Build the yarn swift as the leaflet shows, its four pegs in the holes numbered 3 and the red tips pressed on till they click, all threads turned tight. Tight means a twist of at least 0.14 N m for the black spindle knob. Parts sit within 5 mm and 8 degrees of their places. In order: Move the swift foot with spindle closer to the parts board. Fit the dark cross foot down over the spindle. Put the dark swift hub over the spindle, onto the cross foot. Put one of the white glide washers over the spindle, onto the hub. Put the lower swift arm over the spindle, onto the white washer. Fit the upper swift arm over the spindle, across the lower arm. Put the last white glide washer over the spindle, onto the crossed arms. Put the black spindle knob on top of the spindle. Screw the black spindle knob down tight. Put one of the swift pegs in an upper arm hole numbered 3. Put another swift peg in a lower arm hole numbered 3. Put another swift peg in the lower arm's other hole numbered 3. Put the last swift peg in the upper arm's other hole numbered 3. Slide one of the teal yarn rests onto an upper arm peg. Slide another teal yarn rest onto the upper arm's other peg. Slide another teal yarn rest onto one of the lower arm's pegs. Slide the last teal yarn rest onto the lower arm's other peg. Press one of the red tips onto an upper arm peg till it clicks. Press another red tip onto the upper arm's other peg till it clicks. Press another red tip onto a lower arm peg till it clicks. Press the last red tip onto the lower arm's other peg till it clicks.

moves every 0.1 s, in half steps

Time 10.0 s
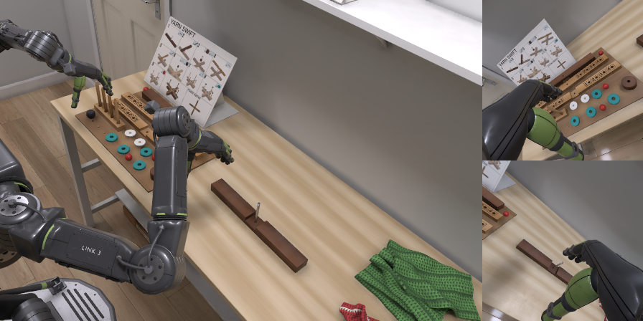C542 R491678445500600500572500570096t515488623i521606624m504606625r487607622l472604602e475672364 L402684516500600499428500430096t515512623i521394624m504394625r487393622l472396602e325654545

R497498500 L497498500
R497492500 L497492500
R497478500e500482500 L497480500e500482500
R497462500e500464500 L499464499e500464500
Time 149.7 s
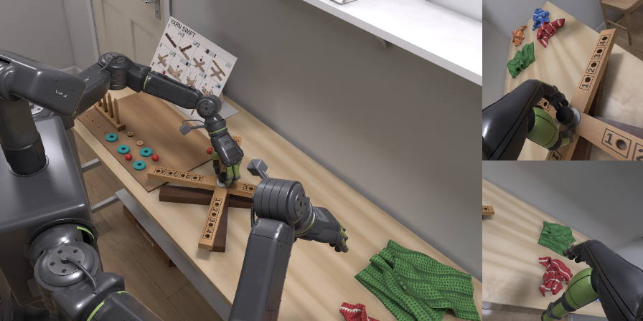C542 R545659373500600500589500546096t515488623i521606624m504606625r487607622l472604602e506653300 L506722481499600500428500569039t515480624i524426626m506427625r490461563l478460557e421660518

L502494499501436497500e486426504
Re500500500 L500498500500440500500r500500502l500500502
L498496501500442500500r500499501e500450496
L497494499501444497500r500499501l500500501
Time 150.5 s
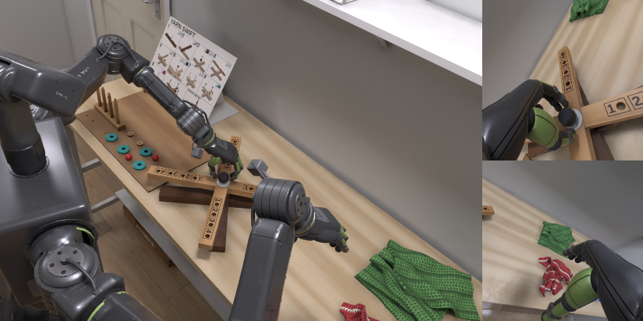C542 R546659373500600500589500546096t515488623i521606624m504606625r487607622l472604602e506653300 L506722481499600499400499492039t515480624i524426626m506427625r490460566l479460559e422646517

L500496500501408497500
L499498498500398500500e567510469
L498498496500394500500
L498498496500394500500e582512449
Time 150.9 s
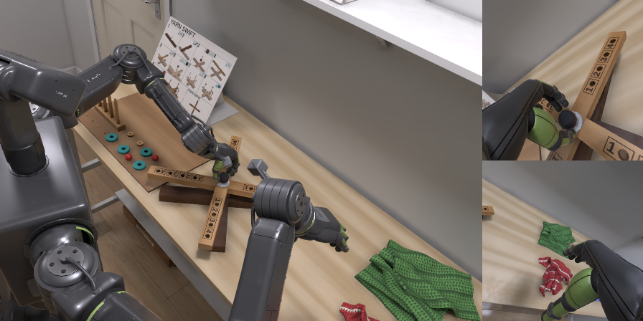C542 R546659373500600500589500546096t515488623i521606624m504606625r487607622l472604602e506653300 L506722481501600499438499422039t515480624i524426626m506427625r490460566l479461560e434649511

L497500497501404502500
L495498498501420502500t500498500i500504500m500503500
L495500498499442503500t500495500i500506500m500505500
L496500500498462501500i500506500m500505500e525506477
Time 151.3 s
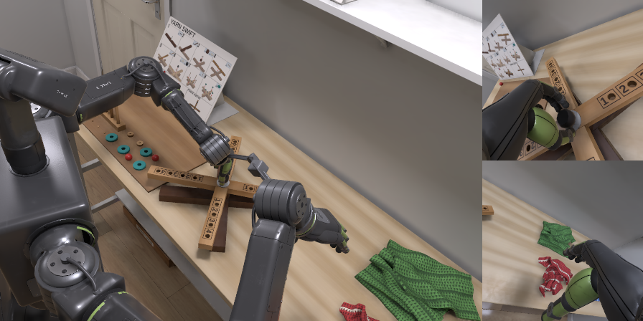C542 R546659372500600500589500546096t515488623i521606624m504606625r487607622l472604602e506653299 L506722481500600499486499401032t515478624i524430626m506430625r490460566l479461560e446652503

L496500502500480500500t500496500m500504500
Lt500496499i499504499m500503499
Lt501486497i499508498m500507498r500499498l500500498
Lt502477493i498512496m500510495r500500497l500500497
Lt502480495i499510497m500509497l501500497
L496498502500510500500t502482495i499510497r500500497l501500497
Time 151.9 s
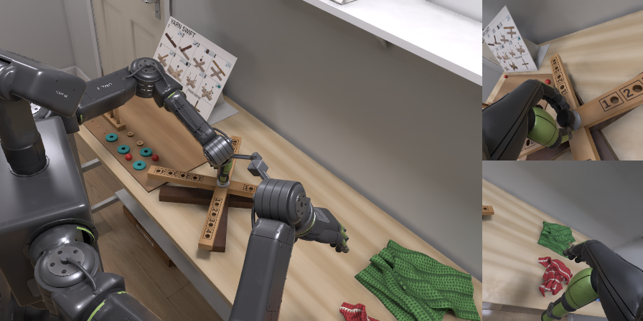C542 R546659372500600500589500546096t515488623i521606624m504606625r487607622l472604602e506653300 L506722481500600499492499400026t515474624i524434625m506433625r490460564l479461557e447652501

L496496502500526500500t502484496i499509498m499507498r500500497
L496496502500548500500t501486496i499508498m499506498l500500498
L499496503500568500500t500488497i499507498m500505498r500500497l500500498
L499498503500586500500t500490498i499506499m500504499l500500498e446484540
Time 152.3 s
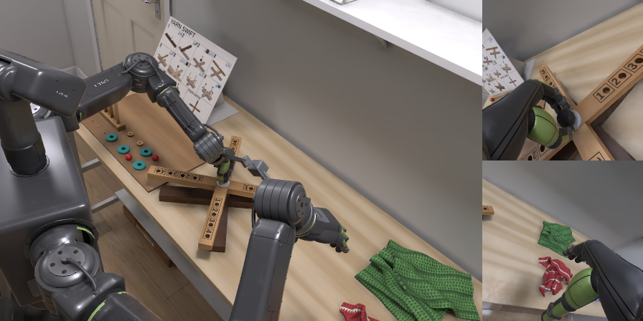C542 R546659372500600500589500546096t515488623i521606624m504606625r487607622l472604602e506653300 L506722481499600499460499409026t516475624i524434625m506434625r490460561l479461555e441651506

L497498503500598500500t500491498m500503499r500499497l500499498
L498498505500604500500i499505499l500499498e421484548
L498498505500606500500t499492498
L498498505499596498500t498492499i499504499m500502500r499499498l500499499
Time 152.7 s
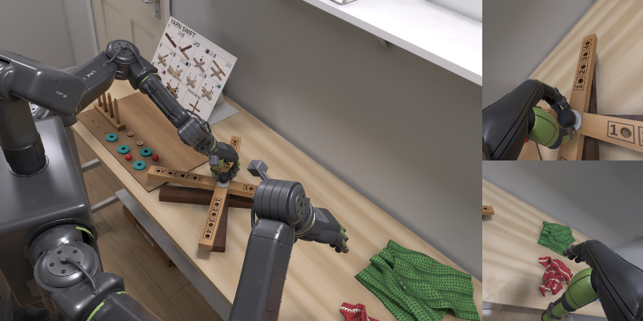C542 R546659372500600500589500546096t515488623i521606624m504606625r487607622l472604602e506653299 L506722480498600500408498461027t516476624i524434626m506434625r490459558l479460552e427648515

L497500503499584498500t498493499e462476513
L495500504500576500500r499498499l500499499
L495500504500566500500t498494499m500501499l500499500
L496500506498558501500t497496499i500504499r500499501l500500501
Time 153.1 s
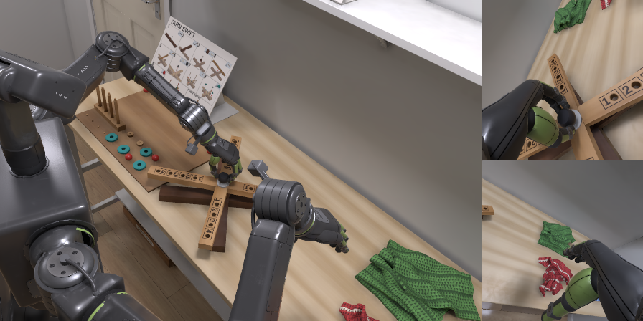C542 R546659372500600500589500546096t515488623i521606624m504606625r487607622l472604602e506653300 L506722480499600500401499517027t516475624i524433626m506433625r490458556l478459551e421643517

L498500505498552501500t497497499i500503499r500500502l501501502e494516505
L497500503498552501500r500501503l501501502e493550510
L497500503498558501500t498495499i499505499e495574509
Re499500498 L496502502498566501500t499492498i499507498m500503499r500501500e504582500
